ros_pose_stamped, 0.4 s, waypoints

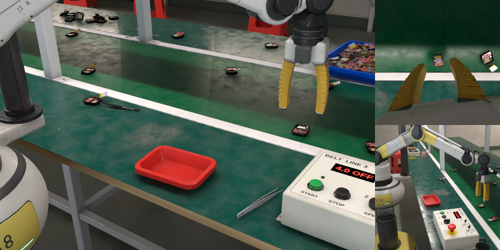R 406 645 822, 0 0 -100, 98 19 0, 65. Camera 773 -284 1282, -54 71 -46, 81 59 -4
pose: {position: {x: 0.4063, y: 0.6450, z: 0.8219}, orientation: {x: 0.636, y: 0.772, z: 0.000, w: 0.002}}
gripper: {position: 0.0648}

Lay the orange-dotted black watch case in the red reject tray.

pose: {position: {x: 0.4089, y: 0.6518, z: 0.7662}, orientation: {x: 0.643, y: 0.766, z: 0.000, w: 0.002}}
gripper: {position: 0.0645}
